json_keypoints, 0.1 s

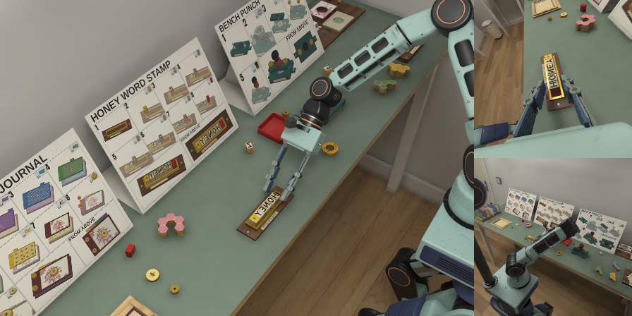R 476 177 52, 1 75 -66, 100 -2 -1, 40. Base. Camera 12 1038 1175, 39 -57 -72, -82 -57 1
{"arm": {"points": [474.4, 86.8, 130.6, 445.6, 177.9, 52.1, 505.5, 176.7, 51.6]}, "base": [0.0, 0.0, 0.000]}

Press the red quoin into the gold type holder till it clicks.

{"arm": {"points": [474.8, 89.5, 149.2, 446.9, 180.9, 70.7, 506.7, 179.1, 70.2]}, "base": [0.0, 0.1, 0.000]}
